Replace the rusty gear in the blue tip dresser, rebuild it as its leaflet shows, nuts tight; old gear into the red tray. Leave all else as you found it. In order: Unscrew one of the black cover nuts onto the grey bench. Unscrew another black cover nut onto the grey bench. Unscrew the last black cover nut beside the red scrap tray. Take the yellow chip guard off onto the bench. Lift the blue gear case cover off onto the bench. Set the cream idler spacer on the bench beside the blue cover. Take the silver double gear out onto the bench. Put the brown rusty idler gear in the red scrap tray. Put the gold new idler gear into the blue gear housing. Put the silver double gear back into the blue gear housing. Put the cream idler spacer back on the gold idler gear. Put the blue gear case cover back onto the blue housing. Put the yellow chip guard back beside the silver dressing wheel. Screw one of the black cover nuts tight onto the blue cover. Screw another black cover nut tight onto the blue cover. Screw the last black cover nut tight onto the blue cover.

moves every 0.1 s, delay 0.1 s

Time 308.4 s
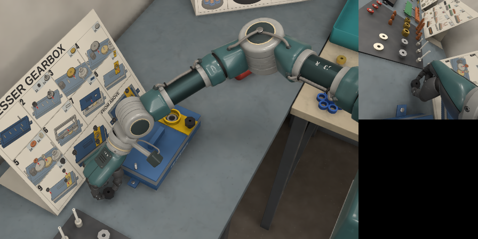C553 R456756388499600500421499439011t515527624i515563625m507544566r490540559l479540553e545683436

R502454500500497500500e502477505
R503451501500491500500m500501498r499501499l500501499e502479504
R506461503501480500500e501497501
R509478506500467499500e496515495
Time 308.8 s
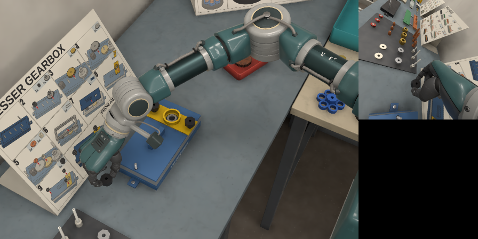C553 R456738388499600500424499435011t515527624i515564625m507544563r490541557l478541551e547674438

R512492508500457499500r500502499l500501500e488519488
R513498509500448500500e479514478
R515499509500443500500e470506468
R516500509500442499500e467500460
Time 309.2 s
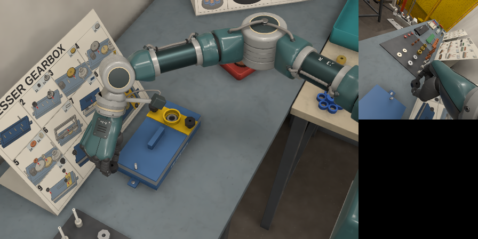C553 R461733392499600501474500403012t515527624i515564625m507545563r490543556l478542551e543679434

R516501509500442499500e466497454
R516500510500442499500e467493451
R516500510500443499500
R514500509501449500500
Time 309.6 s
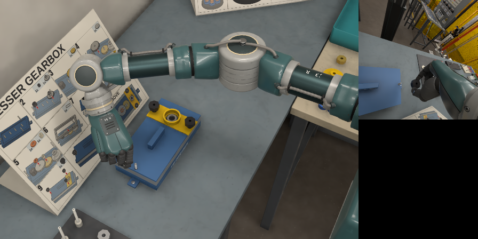C553 R467733397499600499556500417012t515527624i515564625m507545563r490543556l478542551e530678418

R512502507501458500500
R510507506502468499500
R507510504502479499500
R504507501501490500500
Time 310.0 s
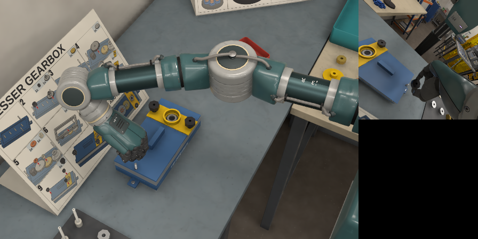C553 R471734401500600499594500466012t515527624i515564625m507545563r490543556l478542551e526675410

hold
R502500499
hold
hold
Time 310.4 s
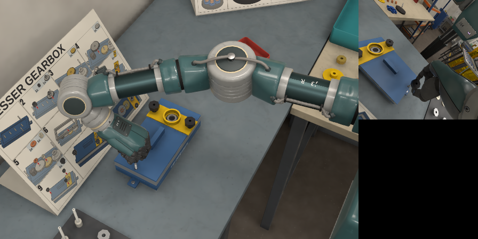C553 R472736401500600499597500475012t515527624i515564625m507545563r490543556l478542551e526675410

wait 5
R502500499
hold
hold
hold
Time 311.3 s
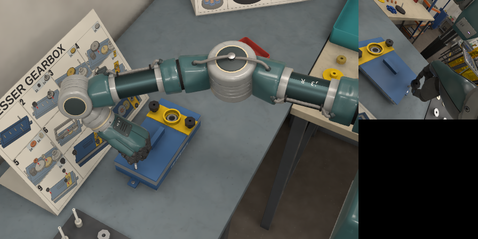C553 R472736401500600499597500474012t515527624i515564625m507545563r490543556l478542551e526675410

hold
R502502498
R502504498
R502505499501500500500
R502505499
R502505498
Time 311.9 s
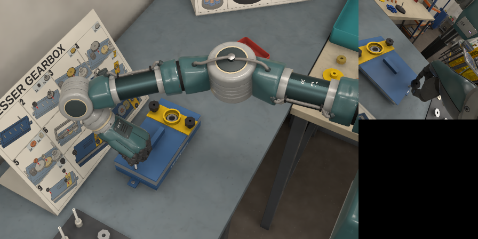C553 R472738401500600500597500474012t515527624i515564625m507545563r490543556l478542551e526676410

R501504498500500501500
R501504499
R502505499
R502505499
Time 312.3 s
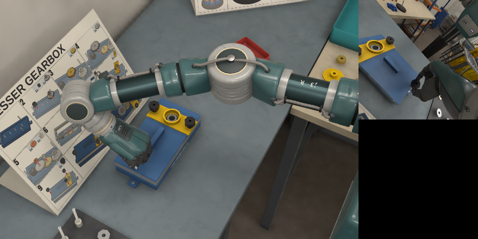C553 R472740401499600500597501475012t515527624i515564625m507545563r490543556l478542551e526677410

R501505499
R501505498
R501505498
R501504499
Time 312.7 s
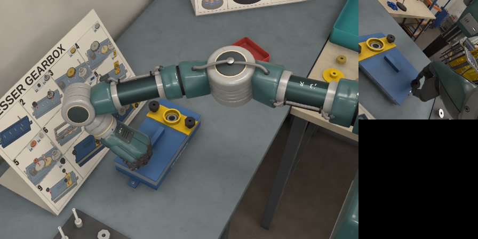C553 R473743401499600500597501474012t515527624i515564625m507545563r490543556l478542551e526679410

R501504499
hold
hold
R502500499500511500500
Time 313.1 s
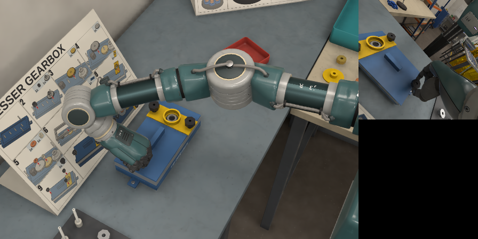C553 R472744401499600500597501474012t515527624i515564625m507545563r490543556l478542551e526680409

R502500499500524500500e503502509
R501500499500540500500
R501500499500552500500t504517495e521504537
R501500500500558500500
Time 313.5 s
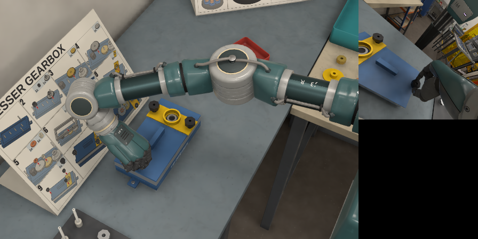C553 R472744401499600501583501444012t514527624i515563625m507545563r490543556l478542551e529680414

R501500500499560500500e539502553
R501500500499560500500
R501499500499560500500e545495545
R501500499500556501500
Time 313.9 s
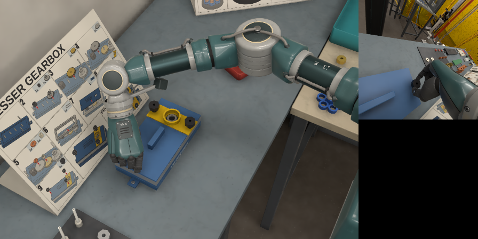C553 R472745401500600501511501401011t514528624i515564625m507545563r490543556l478542551e544681435

R501500499500552501500
R501500499500545501500e525480518
R501500499500536501500e512472509
R501500499500529500500
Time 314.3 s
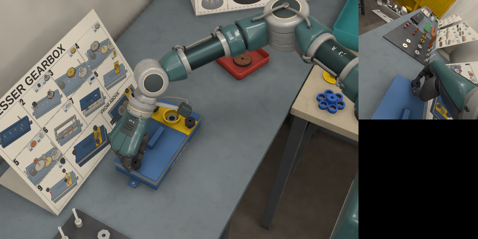C553 R472745401500600500439500420011t515528624i515564625m507545563r490543556l478542551e559674447

R500500498500527500500e498467497
R501501498501527500500
R501500499501526500500e495478494
R501500499500525500500e501502501
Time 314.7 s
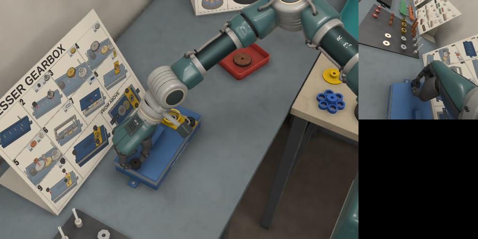C553 R472744401500600500412500452011t515528624i515564625m507545563r490543556l478542551e559660447

R501500499500526500500e503514504
R501500499501526500500
R500500499501530500500
R500500499501540500500
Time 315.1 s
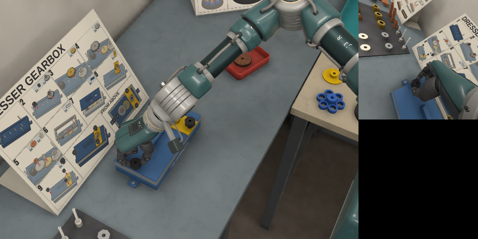C553 R473744401500600500401500487011t515528624i515564625m507545563r490543556l478542551e559662447

R500500499500548500500
R500500499500554500500e469511478
R500500499501558500500
R500500499501560500500e462512467
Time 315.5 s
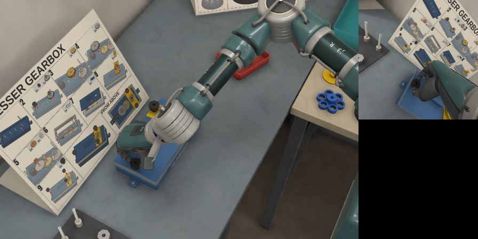C553 R473745401500600499414501551011t516528624i515564625m507545563r490543556l478542551e552667442

R500500499501560499500
R501500499500560499500e467517463
R501500498500561499500
R501500498500561499500e476516464
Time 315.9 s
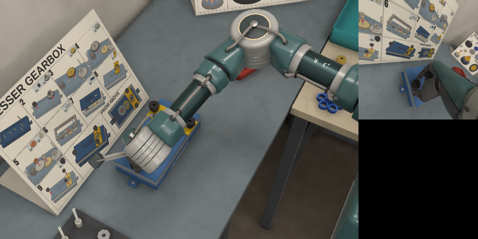C553 R472745401499600499484500599012t514527624i515563625m507545563r490543556l478542551e537673428

R501501498500560498500e478503463
R501501498500560498500e480502464
R501500498500556499500
R501500498499536499500
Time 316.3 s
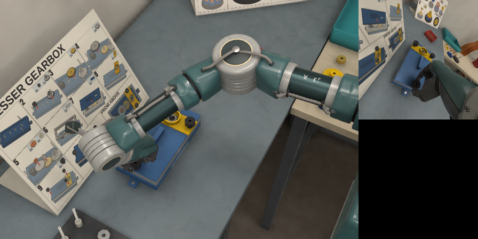C553 R472745402500600500566500575011t514527624i515563625m507545563r490543556l478542551e528676414

hold
hold
hold
R501501498500499500500t502508498i501492498
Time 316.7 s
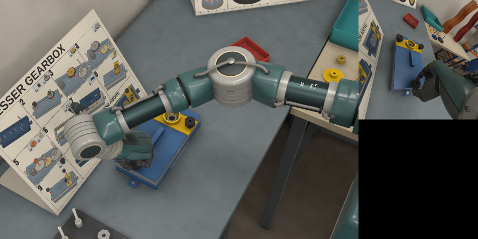C553 R472744401500600500586500551011t514528624i515564625m507545563r490543556l478542551e526679410

R500501498500496500500t499500500i500500501
R500500498500488500500t499499500i500501500e500493501
R500500499500479500500t499498500i500501500e502484505
R501499499500464500500t500498500i501501499
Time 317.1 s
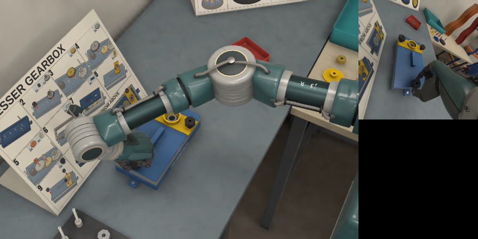C553 R472745401500600500582500557013t514527624i515566626m507545563r490543556l478542551e526678411

R501499499500451500500t500497500i500502499e509479520
R501499499500446500500t500495500i500506499m500499504r500498504l501498502
R501499499500445500500t501496500i500506500m500498507r500499504l500499503
R500500499500445500500i500504500m499499509r500498507l501498505
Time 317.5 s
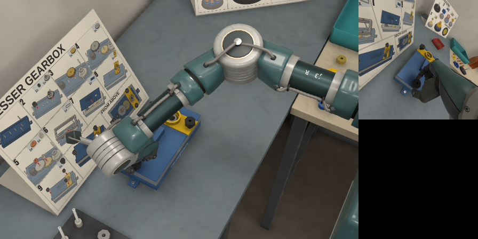C553 R472745401500600500530500595018t514523624i515569625m507544563r490542556l478542551e530669418

R500499499500445501500l500499503
R500499499500444501500m499501504r500500504e528485532
R501499499500444500500r500500502l500500502
R500499499500445500500m500500502r500500502e533490531
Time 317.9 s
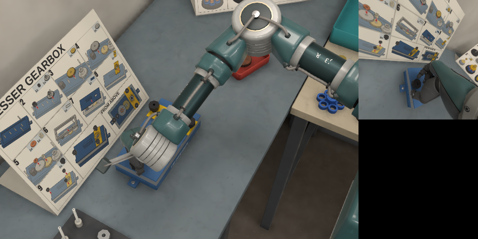C553 R472745401500600500450500587022t515521624i515573625m506543572r490541563l478540556e540662431

R500499499500445500500
R500499499500447500500r500500502l500500502e529492522
R500500500499451500500
R499499500499460501500l501500501e513485506
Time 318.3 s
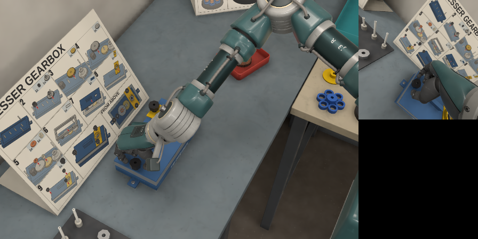C553 R473745401501600501403501523022t515521624i515574625m506543574r490541565l478540558e553658443

R499499499499471501500
R499499499499478500500l501499501
R500500499500480500500
R499499500500480500500e502506503
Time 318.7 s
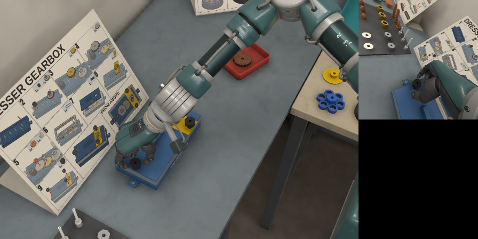C553 R473745401500600500403500475022t515521624i515574625m506543574r490541566l479539559e556652443

R500499499500478500500e509529513
R501500499500475500500e513548517
R502500499500473500500e511554513
R501499499500472500500e505550505
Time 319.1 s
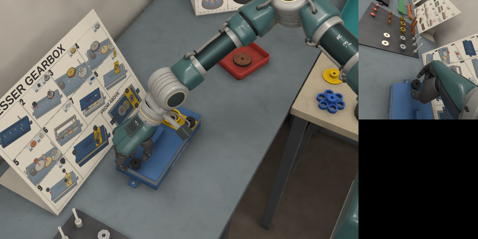C553 R472745401500600501416500446022t515521624i515574625m506543574r490541567l479539560e559661447

R501499499500467500500e498547497
R501500499500458500500e486545487
R501500499500450500500
R501501498500445500500
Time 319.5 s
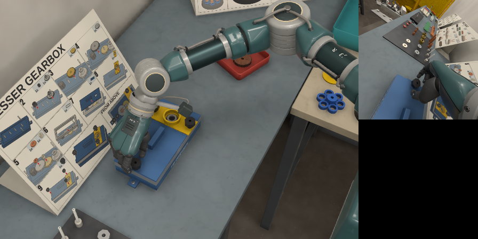C553 R473744402500600500452500412022t515521624i515574625m506543574r490541567l479539560e558681446

R500499498500444501500
R500500497500443500500e451495452
R500500498501443500500
R500498498501444500500
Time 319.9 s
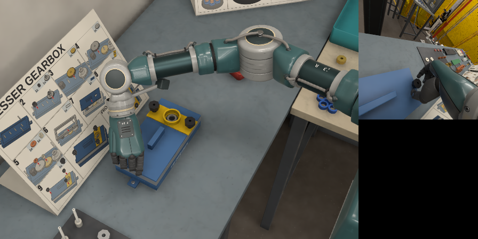C553 R473745401499600499531499405022t515521624i515574625m506543574r490541567l479539560e541685431

R501499499502444500500
R501499499502444501500
R501498499502450500500
R500498500502471500500
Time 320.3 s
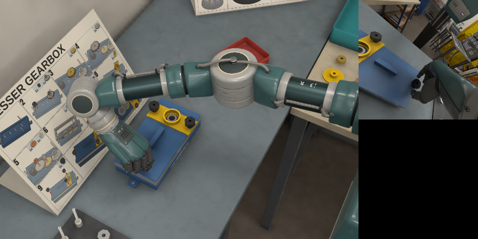C553 R473745401499600498591499458022t515521624i515574625m506543574r490541567l479539560e527683411

hold
hold
R501499500502499500500
hold
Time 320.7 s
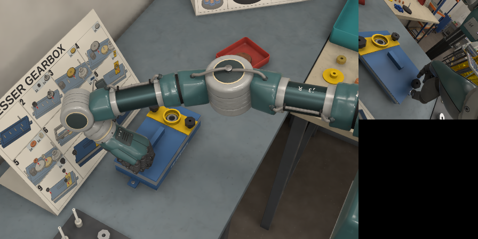C553 R472745401500600498598499483022t515521624i515574625m506543574r490541567l479539560e525682407

hold
Rt500503500i500497500
R502499499500501501500i500496500
Rt500504500
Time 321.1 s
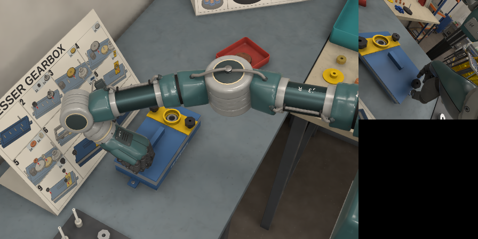C553 R472745401501600500599499483022t515521624i515573625m506543574r490541567l479539560e525682407

R501499499500501500500i500496500
R501499498500503500500t500503500
R501500498501506500500i500496500
R502500499501511500500t500503500i500496500e499499500
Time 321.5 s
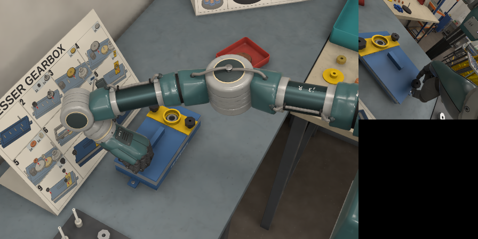C553 R472745401500600499598500481016t515525624i515569625m506543574r490541567l479539560e525682407

R502500499500519500500
R501499500500534500500t500498500i500496500
R502500500500548500500t501502499i500497499r500500499
R502499500500555500500t501509498i501491497m500501498r500500497l500500498e526506546
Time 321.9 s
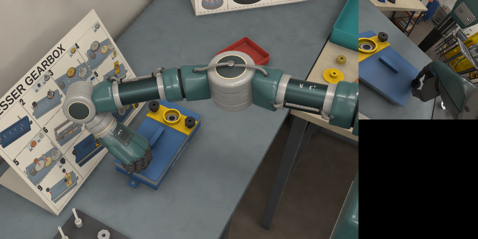C553 R472745401500600500588500452014t515526624i515567626m506543574r490541567l479539560e527682411

R501498500500556500500t502517496i502485495m500500497
R501498499500556500500i502484495m500500497r500500497l501500497
R500498499500556500500m500500497r500500497l501501497e544505545
R500498499500557501500m500500497r500500497
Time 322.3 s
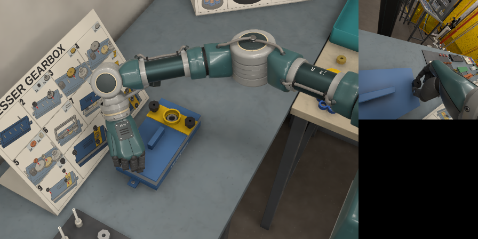C553 R473745401501600501525501403010t514529623i516565625m506543571r490541564l479539558e542685432

R500498499500556501500m500500497r500500497l500500498e542493535
R500498499500550501500m500500497r500500497l500500498
R500499500500544501500e523479518
R500499500501540501500m500500497r500501497l500501498
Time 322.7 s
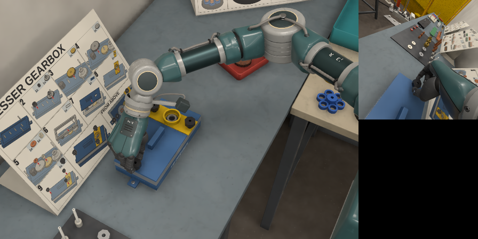C553 R473745401502600501449501414010t514529624i515565625m506544568r490540560l479539555e558683446

R500499500501537501500
R500499500500534501500m500500497l500501498
R500499500500533501500m500501498r499501498
R500499500500535500500
